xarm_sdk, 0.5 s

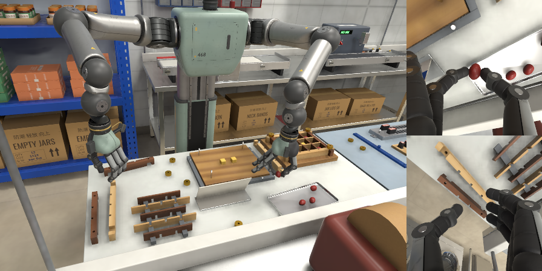R 518 -476 173, 0 0 -100, 64 76 0, 36, tips 0 -27 145, 23 26 147, 0 26 147, -23 26 147. L 578 116 98, -1 -4 -100, 50 86 -4, 15, tips 0 18 145, 23 -90 139, 0 -15 147, -23 -90 139. Base. Camera 1255 -424 713, -82 29 -50, 31 95 4
right.set_servo_cartesian([518.0, -476.0, 173.1, 179.8, -0.1, 139.9])
right.set_gripper_position(242)
right.move_thumb(0.0, -27.3, 144.5)
right.move_index(23.0, 26.3, 146.5)
right.move_middle(0.0, 26.3, 146.5)
right.move_ring(-23.0, 26.3, 146.5)
left.set_servo_cartesian([578.4, 116.1, 97.7, -177.8, 0.5, 149.9])
left.set_gripper_position(104)
left.move_thumb(0.0, 17.9, 145.2)
left.move_index(23.0, -89.9, 139.4)
left.move_middle(0.0, -15.3, 146.6)
left.move_ring(-23.0, -90.0, 139.3)
base.move(0.0, 0.0, 0.0)

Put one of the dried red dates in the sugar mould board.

right.set_servo_cartesian([518.5, -476.2, 173.6, 179.8, -0.1, 139.9])
right.set_gripper_position(239)
right.move_thumb(0.0, -27.5, 144.5)
right.move_index(23.0, 26.0, 146.5)
right.move_middle(0.0, 26.0, 146.5)
right.move_ring(-23.0, 26.0, 146.5)
left.set_servo_cartesian([462.6, 83.9, 95.0, -178.1, 0.6, 95.5])
left.set_gripper_position(4)
left.move_thumb(0.0, 14.0, 143.6)
left.move_index(23.0, -93.1, 136.6)
left.move_middle(0.0, -7.9, 144.3)
left.move_ring(-23.0, -93.0, 136.8)
